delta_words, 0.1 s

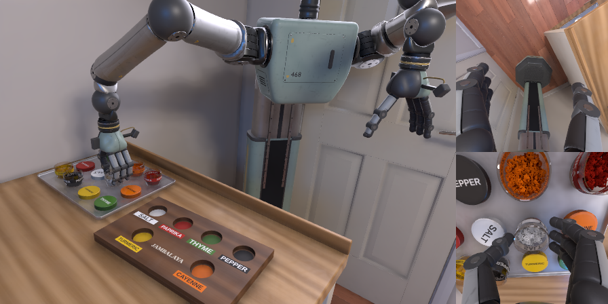R -337 461 866, 0 100 0, 79 0 -62, 57, tips 0 -39 145, 23 36 146, 0 36 146, -23 36 146. L 422 227 717, 0 100 0, -97 0 -23, 126, tips 0 76 145, 23 -74 147, 0 -74 147, -23 -74 147. Base. Camera 502, 2 39 92, 100 -5 0

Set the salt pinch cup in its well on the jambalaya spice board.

R right 0 close 9t500505500i500495500m500495500r500495500 L right 0 tipaway 0 B500500500
